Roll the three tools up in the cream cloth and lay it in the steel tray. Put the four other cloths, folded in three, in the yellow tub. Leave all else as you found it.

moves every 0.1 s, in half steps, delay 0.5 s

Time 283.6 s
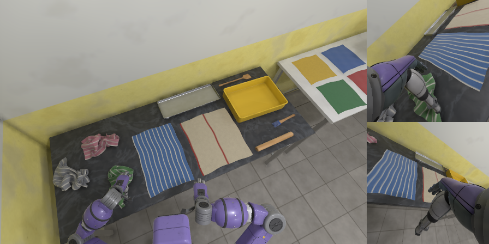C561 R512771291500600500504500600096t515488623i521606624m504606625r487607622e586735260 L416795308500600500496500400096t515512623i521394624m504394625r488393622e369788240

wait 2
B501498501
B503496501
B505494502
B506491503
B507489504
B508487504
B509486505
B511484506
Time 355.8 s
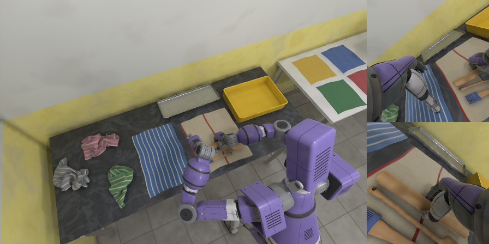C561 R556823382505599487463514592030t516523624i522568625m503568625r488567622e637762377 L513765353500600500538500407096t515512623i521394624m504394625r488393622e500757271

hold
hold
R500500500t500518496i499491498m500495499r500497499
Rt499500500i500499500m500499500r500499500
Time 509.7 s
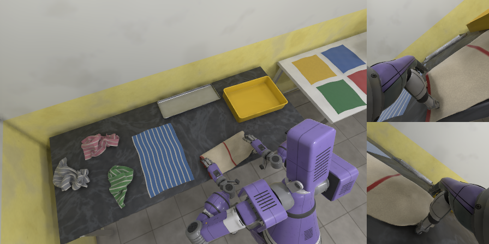C561 R606820377475587543457451575096t515489623i521602625m504604625r487605622e692768375 L538820340475587543543550425093t516505623i521398625m504396626r488396622e511773246

Rt501499499
Rt501500500
Rt502501500
Rt502502500
Rt502503500
R499502502502500501500t504504501
Rt503504501
Rt501503501
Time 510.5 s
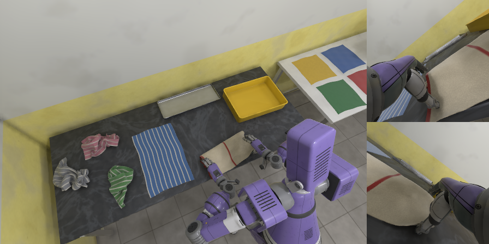C561 R607820377475587542456451575096t515489622i521602625m504604625r487605622e692768375 L538820340475587543543550424092t516504624i521398625m504396626r488396622e511773246

hold
hold
hold
hold
Rt499500500
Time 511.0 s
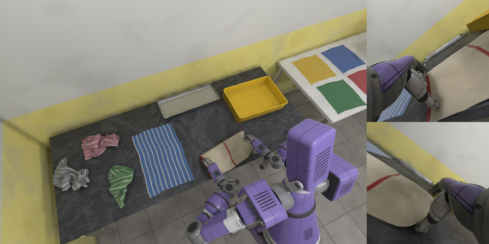C561 R607820377475587543456450575094t518494623i521602625m504604625r487605622e692768375 L538820340475587543543549424092t516504624i521398625m504396626r488396622e511773246

hold
hold
Rt499500500
hold
Rt499500500
Rt499500500
hold
Rt499500500
hold
Rt499500500
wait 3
Rt499499499
hold
Rt499497500
Rt499496500
Rt499496500
Rt500495499
Rt500495499
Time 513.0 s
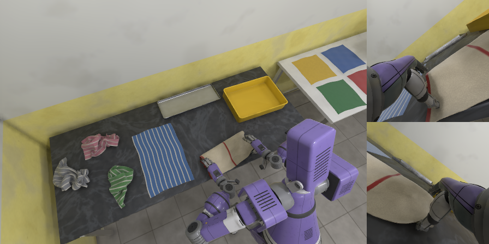C561 R607820378475587543457450575093t516494623i521602625m504604625r487605622e692768375 L538820340475587543543549424092t516504624i521398625m504396626r488396622e511773246

Rt500495498
Rt500495498
hold
hold
Rt500498499
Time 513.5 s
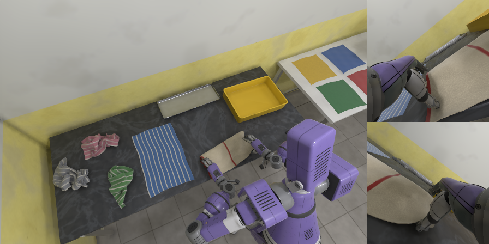C561 R606820378475587543457450575095t515493624i521602625m504604625r487605622e692768375 L538820340475587543543549424092t516504624i521398625m504396626r488396622e511773246

Rt500499500
Rt501500500
R500502500t500501500
Rt501502500
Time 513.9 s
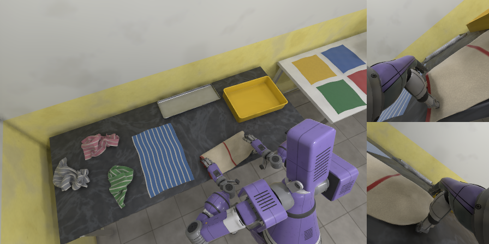C561 R606820378475587543457450575096t515491623i521602625m504604625r487605622e692768375 L538820340475587543543549424092t516504624i521398625m504396626r488396622e511773246

hold
hold
Rt500501501
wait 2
Lt499502499
R497500501 L501500503
R489494500500500500500 L501494509
R479488499 L501488520502498501500
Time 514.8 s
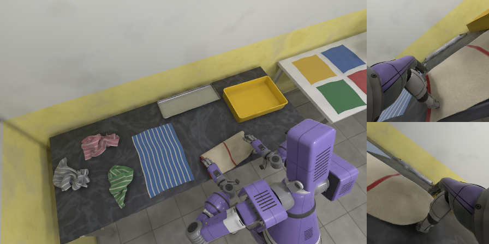C561 R607820377475587543456451575094t516494624i521602625m504604625r487605622e692768375 L538820340475587543543549424092t516504624i521398625m504396626r488396622e511773246

R470482500498498499500t500497500 L502484530t500502500
R461482501495498496500t499496500e462490516 L505484534500498500500t500504500
R452486504493498495500e452490517 L504488537496498499500t500504500
R447494505491500495500t500498500e448496513 L502494535493500495500
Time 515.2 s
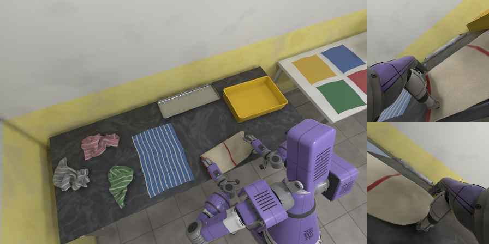C561 R606819377476587543456451575094t516494624i521602625m504604625r487605622e691768375 L539820341475587543543549424093t515505624i521398625m504396626r488396622e512774246

R447498506489500494500e449498512 L501498532489500494500
R446500508489500494500e450496510 L502500530487500493500
R447504511489500494500e452496508 L503502527488500492500
R451504512488500492500 L504502525486500491500
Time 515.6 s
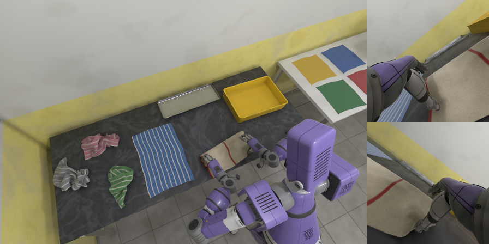C561 R598816378477589540455454576096t515490624i521602625m504604625r487605622e683767378 L539817348475587542544549425096t515510623i521398625m504396626r488396622e514780251

R464504511486500491500 L501504522486500491500
R478504509486500493500 L498504516486500491500
R487508508486500493500 L499506510484500490500
R491510507486500491500 L499508508484500490500
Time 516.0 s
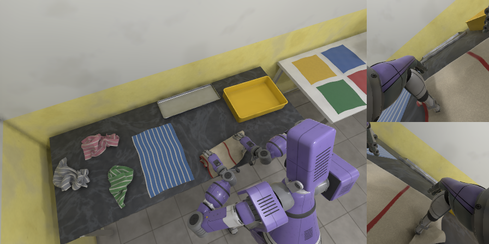C561 R586817379481593533453462580096t515489623i521602625m504604625r487605622e672767380 L540817354479592534547540421096t515510623i521398625m504396626r488396622e515784258

R494510506486498491500 L499510508484500490500
R496512505486498493500 L497512508484500490500
R498516506484500492500e492490504 L498514506484500490500
R497518503484500490500 L499518504484500490500
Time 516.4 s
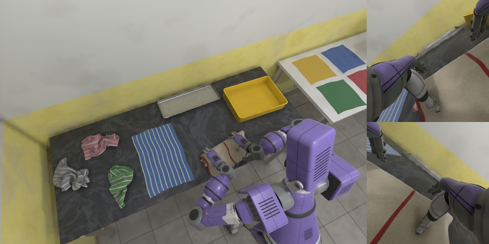C561 R581818381487597523451474583096t515489623i521602625m504604625r487605622e667765381 L540818357486596524549528417096t515510623i521398625m504396626r488396622e515785264

R497518503488500492500 L499518504486500491500
R497518501489500494500 L499518502487500493500
R500518500491500495500 L499514502491500495500
R501514503493500495500 L499512502495500496500
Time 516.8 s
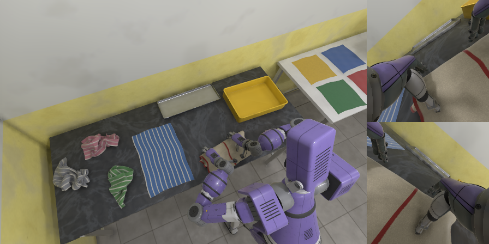C561 R580821382493599511449487585096t515489623i521602625m504604625r487605622e666764382 L540821359493599512551514415096t515510623i521398625m504396626r488396622e514786269

hold
Ri500502499
hold
hold
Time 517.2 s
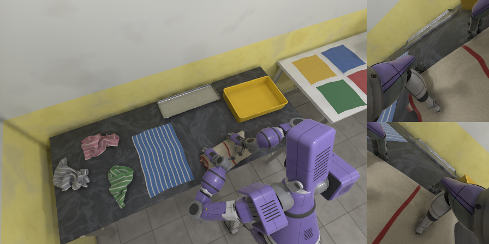C561 R580825382499600503449497586096t515489623i521602625m504604625r487605622e665764382 L540825359498600503551503414096t515510623i521398625m504396626r488396622e515786271

hold
hold
Ri500504499
hold
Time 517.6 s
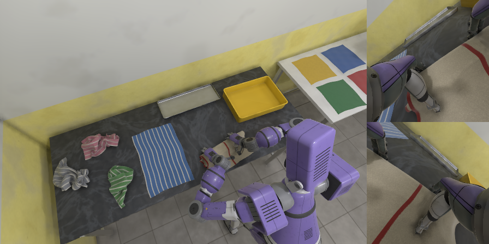C561 R580826382500600502449498586096t515489623i521602625m504604625r487605622e665764382 L540826359499600502551502414096t515510623i521398625m504396626r488396622e515786272

Ri500504498
Ri500501500
hold
hold
hold
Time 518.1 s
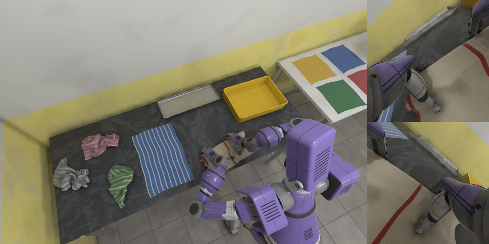C561 R580826382500600502449498586096t515489623i521603625m504604625r487605622e665764382 L540826359499600502551502414096t515510623i521398625m504396626r488396622e515786271

hold
R498502499t500508501i500493501m500495500r500496500 L500502500t500491501i500503500m500504499r500505500
R500504500t500514501i500487501m500490500r500490500 L500504500t500486501i500509500m500509499r500510500
Rt500514500i500487500m500488500r500489500 Lt500486501i500509500m500511500r500512500
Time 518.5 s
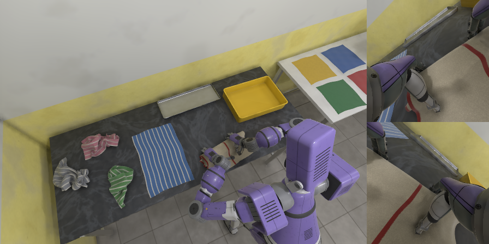C561 R580826382500600502449498586096t515489623i521604625m504604625r487605622e665764382 L540826359499600502551502414096t515510623i521398625m504396626r488396622e515786271

Rt500511500i500490500m500488500r500489500 Lt500488500i500507499m500513500r500512500
Rt500512500i500489500m500488500r500489500 Lt500488500i500508499m500512500r500512500
Rt500515500i500488500m500488500r500489500 Lt500487500i500510500m500512500r500512500
Ri500489500m500488500r500489500 Li500511500m500512500r500512500
Rt500505500i500499500m500499500r500494500 Lt500499500i500502500m500503500r500505500
Rt501513498i500494499m500497499r500494500 Lt500490499i500502499r500501500
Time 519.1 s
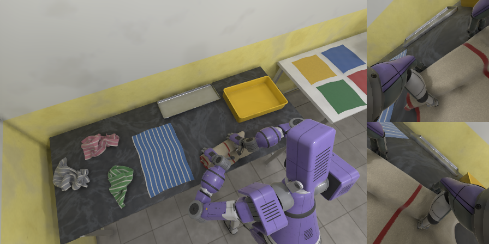C561 R580826382500600502449498586075t515502624i521591625m504593625r487594622e665764382 L540826359499600502551502414075t515497625i521407626m504406625r488407622e515787271

Rt501521496i500490498m500495498r500494500 Lt501480498i500506499m500503499r500502499
Rt502522496i500488498m500493499 Lt501474497i500510499m500506499
Rt501517497i500489499m500494500r500495500 Lt501475497i500511500m500507499
Rt501508499m500495500r500494500 Lt501483496i500512499m500509499r500503500
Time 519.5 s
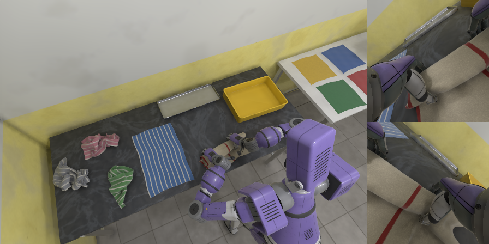C561 R580826382500600502449499586049t515514624i521579626m504578625r487581622e665764382 L540826359499600502551502414060t515492625i521418626m504418626r487417622e515787271

Rt500503500i500496500r500494500 L500500500t502487497m500508499
Rt500501500m500497500r500494499 Lt501490498i499508499
Rt500500501i500498500r500494499 Lt501493499i499506499m500503500
Rt500499500i500499500 Lt501496500i499505500
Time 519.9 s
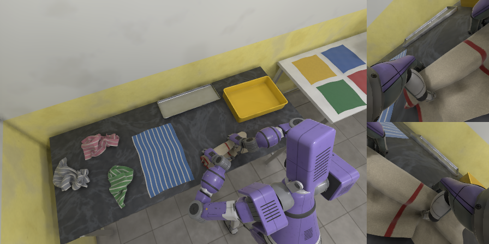C561 R580826382500600502449498586028t516530622i521572624m504574624r487575622e665764382 L540826359499600502551502414039t515476623i521423625m504421625r487419621e515787271

Lt501497500i500503500
Rt500499500 Lt501498500
Rm500501501r500497500 Lt501498500i500502500
Lt501499500
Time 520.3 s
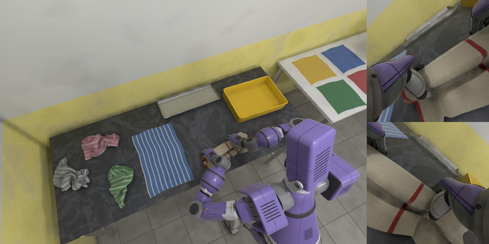C561 R580826382500600502449498586027t515528623i521570625m504570624r487570622e665764382 L540826359499600502551502414034t514475623i521426625m504427624r487421621e515787271

Rt500500501i500500501 Lt501499500i500501500m500500501
Rt500499501 Lt501499500
hold
Rt500501500i500499500m500499500r500497499
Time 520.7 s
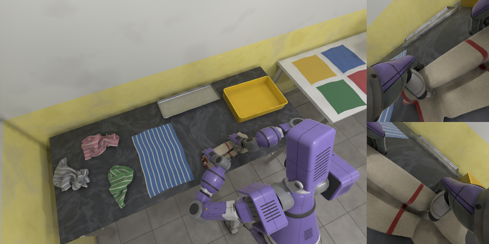C561 R580826382500600502448498586028t515526624i521570625m504569624r487568622e665764382 L540826359499600502551502414035t514477624i521427625m504428625r487421621e515787271

Rt500501500
Rr501497499 Lt501499500
Rm500499500
Lt501498500i500502500
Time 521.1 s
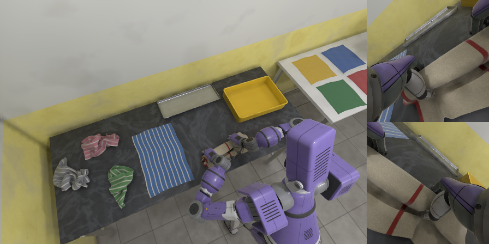C561 R580826382500600502448498586030t515525624i521571626m504570625r487568622e665764382 L540826359499600502551502414036t515478624i521427625m504428625r487421621e515787271

Rr500498500 Lt501491498i500505499m500503499r500501500
Rt500499500r500501500 Lt502483496i500509498m500505498r500502500
Rm500501500r500502499 Lt502478494i500512498m500506498r500503500
Rr500502499
Rr500502499 Lr500503500
Li499512498
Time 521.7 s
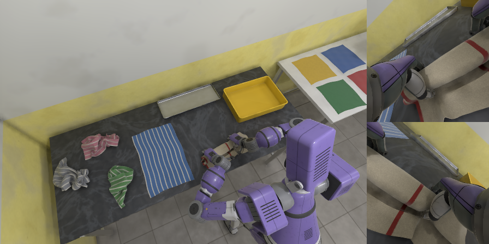C561 R580826382500600502449498586029t515525624i521570626m504569625r488567622e665764382 L540826359499600502551502414035t515478624i521427625m504429625r487421621e515787271

Ri500499499 Lt502482495i499511498r500502500
Rt500499500i499498499 Lt502483496r500502500
Rr500499500 Lt502484496i499510499m500502500r500502500
Lt502485497i499509499
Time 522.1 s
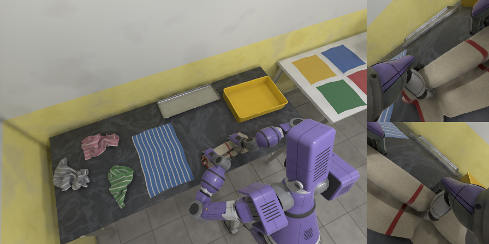C561 R580826382500600502449498586030t515525624i521570626m504570625r487570621e665764382 L540826359499600502551502414029t514474624i522428625m504432624r487424621e515787271

Rt501498501 Lt502486497r500502500
Lt502487497i500509499
Lt502489498i500507499m500501500
Ri501499501 Lt502491498i500506499m500500501
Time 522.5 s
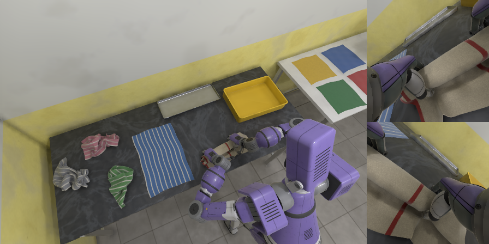C561 R580826382500600502449499586030t515525624i521570625m504570625r487571621e665764382 L540826359499600502551502414028t514474624i521429625m504433624r488427621e515787271

Rr500499501 Lt501493498i499505499
Lt501494499m500499500
Li500504500
Rt500499500i500498499 Lt501494499
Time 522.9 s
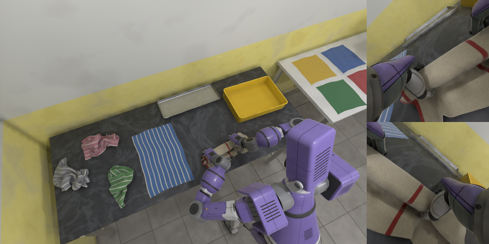C561 R580826382500600502449498586030t515524625i520569625m504570625r487570621e665764382 L540826359499600502551502414029t514475624i521429625m504434624r488428621e515787271

Rr500500499 Lt501492499
L500498500
R500496500 L499492502t501493499
R499488502 L499486504e493490508
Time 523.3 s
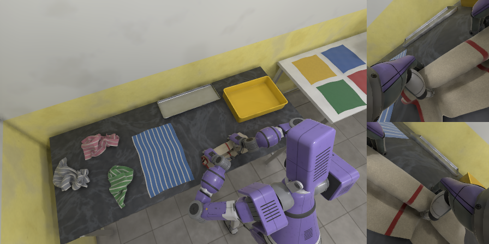C561 R580826382500600502449498586031t515524625i521570626m504570625r487570622e665764382 L540826359499600502551502414030t514476624i521429625m504433625r488429621e515787271

R496478505 L498478506t501494499e492488512
R495470509t500501500i499499500 L495472507t501495499i499504499e495490513
R495468513t500502499 L496468511
R494468517t500503499 L495468515t501495499
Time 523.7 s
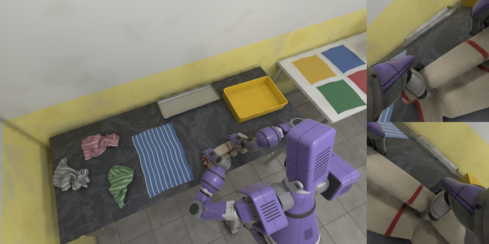C561 R580826382500600501449499586031t515523625i521569625m504570625r487570621e665764382 L540826359499600502551502414031t514476624i522428626m504432625r488428621e515786272

R493470519 L493470519t501493499
R491470520t499504500r500499500 L491472520498500499500t502491499i500505500m500501500
R491474518i501500500 L491476520t502490498
R492480516 L491480518i500506499
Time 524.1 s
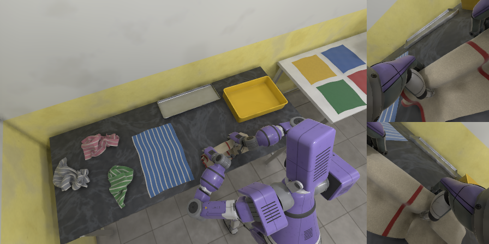C561 R579820384500600502449498586032t515522625i521569625m504570625r487570621e665761383 L539820361499600502551502414031t514477624i521429625m504432625r488428621e514784274

R495486513t500504499 L495486513t501492499i500505499
R497490509e499488504 L497490509t501494499
R498494506 Lt501495499i500503500m500499500
Rr500498500
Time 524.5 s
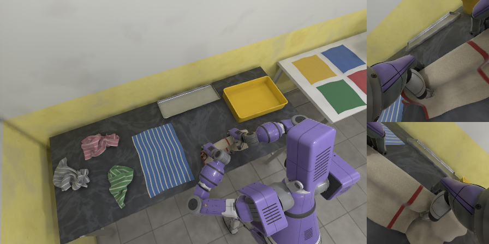C561 R577815388500600502449498586031t515523625i521569626m504570625r487570622e664758383 L538814365499600501551502414031t514476625i521428626m504433625r488428621e513784279

Ri499499499 Lt501496499
hold
Lt501494499
Rr501498499 Lt501492499i499505499m500501500
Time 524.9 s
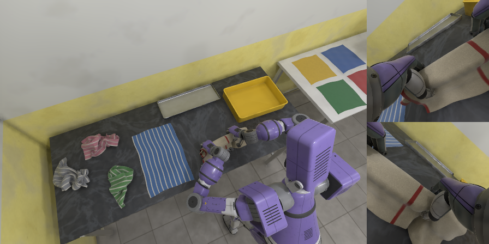C561 R577813390500600502449498586031t515524624i521570626m504570625r487571622e664756384 L537812367499600501551502414031t514477625i521428625m504433625r488428621e513783281

Lt501491499
Ri500498500
Lt501493499
Ri500499501 Lt501494499i500504500
Rr500497500 Lt501495499i500503500
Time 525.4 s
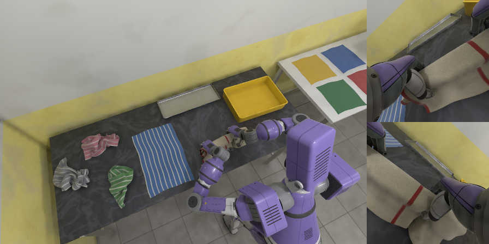C561 R577813390500600502449498586031t515524624i521570625m504570625r487570622e664756384 L537812367499600501551502414032t514477624i521428626m504432625r488428621e513783281

Rt500504499 Lt501496499m500499500
Ri501499500
Lt501496499
Lt501495499
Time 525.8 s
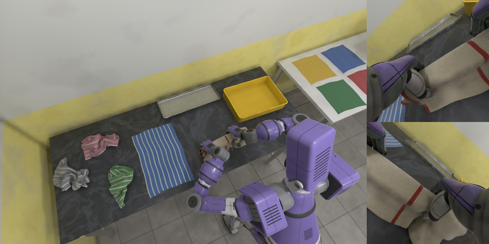C561 R577813390500600502449498586030t515524624i521569625m504570625r488570622e664756384 L537812367499600501551502414031t514477625i521428625m504433625r488428621e513783281

Ri500499499r499498499 Lt501493499i500505499m500501500
Lt501491499i500506499
Lt501490499m500502500
hold
Rt501504500 Lt501492499
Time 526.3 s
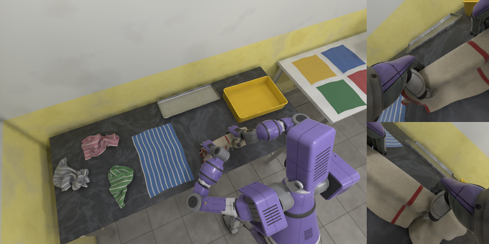C561 R577813390500600502448498586030t515524624i521569626m504570625r488570622e664756384 L537812367499600501551502414032t514477624i521428626m504432625r488428621e513783281

Rr501498499 Lt501494499i500504500
Ri499499500 Lm500499500
Lt501495499
Li500504499
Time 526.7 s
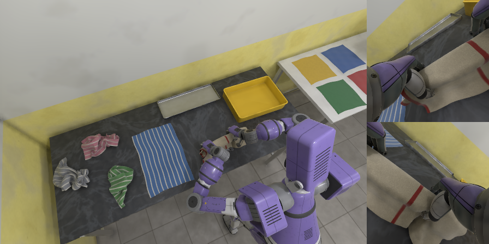C561 R577813390500600502448498586030t515524624i521569625m504570625r487570622e664756384 L537812367499600501551502414031t514477625i521429625m504433625r488428621e513783281

Lt501496499
Rt500504499
Ri501500500r500498500
Lt501493499i500504500m500501500
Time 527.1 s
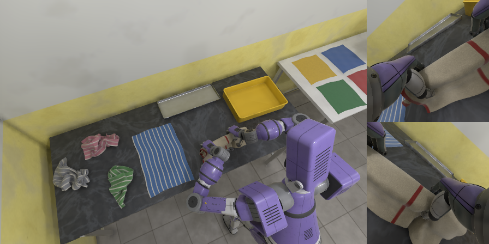C561 R577813390500600502448498586030t515524625i521569625m504570625r488570621e664756384 L537812367499600501551502414032t514477625i521428626m504432625r487428621e513783281

R500496500i500498500m500497500r500496500 L499496502t501490498i499506499m500502499
R496488505502502501500t500509498i500496499m500498499r500494500 L495488507502502501500t501483496i499510498m500504499r500501500
R493476513503504503500t501517496i499491498m500496499r500494500 L493476514504502501500t502479495i499512498m500504499r500502500
R489464517505504504500t502522494i499489497m500495498 L488464521505504504500i500512498
R488454521505504504500t502518495 L484456526505504504500t503481495i500511498r500502500
R485444524505506504500t502513496r500497500 L480448531508506503500t502484496i500510498
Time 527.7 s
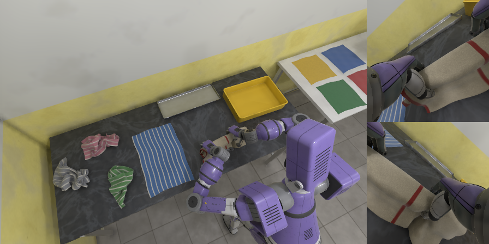C561 R577813390500600502449498586030t515525624i521569625m504570625r487570622e664756384 L537812367499600501551502414032t515477625i521428626m504432625r488428621e513783281

R483444524507506505500t501510497i500494499m500499500e488470504 L480446531508506503500t502486497i499509499m500501500
R483444524507506505500t501507499i500495500m500501501e486466503 L480444531508506503500t502487498i499508499
R482442526509506503500t501505499i500496500 L480442533507504505500t502488498i499507499
R482442526509506503500t501504499r500497499 L480442533507504505500t502489498
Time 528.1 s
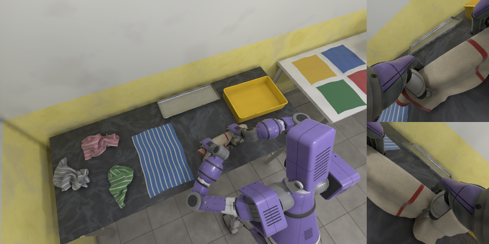C561 R575807393498600504451495587019t515532623i520566624m504565624r487565622e663753385 L535807371497600504549505413028t514475624i521429625m504435625r487429622e512781285

R483442524509506505500t501504499i500497499 L480444533508506503500t502491498i500507499m500501500
R485442524509506505500t500503500i500498500 L480444531509506503500t502492498i500506499m500500499
R483444524509506503500t500502500 L478442531509504505500t502493499i500505500
R483442524509506503500t500502500i500499500m500501501e483468500 L478442531509504505500i500505499
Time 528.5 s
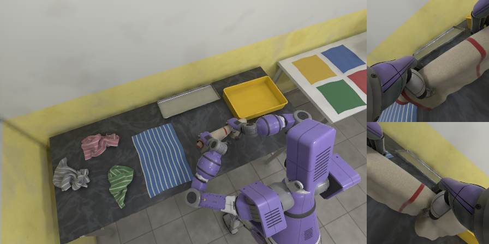C561 R571795399495599509455490589019t515531624i520566625m504564624r487564622e660747385 L530795378495599510545511411029t513475624i521429626m504434625r487430622e511777290

R483444524509506503500r500497500e484468498 L478444531509506503500t502488498i500507499m500501500e493474521
R484448522509504503500e484472498 L482450527509506503500t502487497i500508498m500502500
R485454518507504505500t501502499e488478498 L483454524509504505500t501486497
R492468512505504504500 L489468517
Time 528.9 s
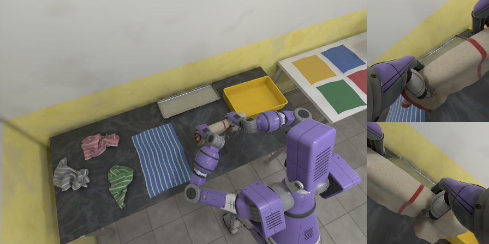C561 R568783404492598516459483590021t515529624i520565625m504565624r487563622e657742386 L526783385493599516541517411030t514476624i521429625m504434625r487430622e510773295

R495476509 L493476513504502501500
hold
R497496501i501500500 L498496499t502488497
Lr500501500
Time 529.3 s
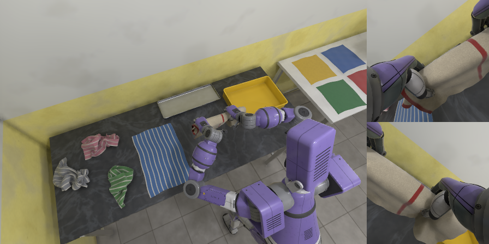C561 R564772409491597522462476590022t514528625i520565625m504566625r487562622e653736385 L522772392491597522537524410029t514476624i521430625m504434625r487430622e509768299

Rt500502500 Lt502488498
Lr500501500
Lr500502500
hold
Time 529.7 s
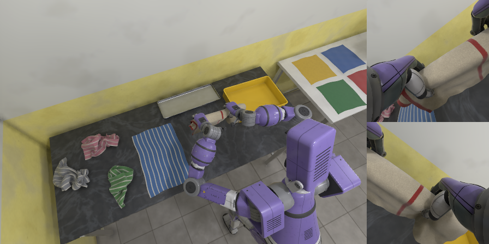C561 R563768411490597524464474590023t515527624i520565625m504566625r487562622e652735385 L520768394490597524536526410028t514475624i522430625m504434625r487430622e509767300

Lt502489498
Lt502490498i499506500
hold
hold
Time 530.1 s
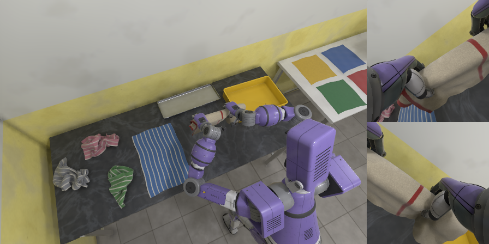C561 R563768411490597524464474590023t515527625i521565625m504566625r487562622e652735385 L520768394490597524536526411028t514476625i522430625m504434625r487431622e509767300

Lt501491499i500506499m500499500
Lt501493499i500505499
Lt501493499
Lt501494499i500504499
hold
Lt501492499
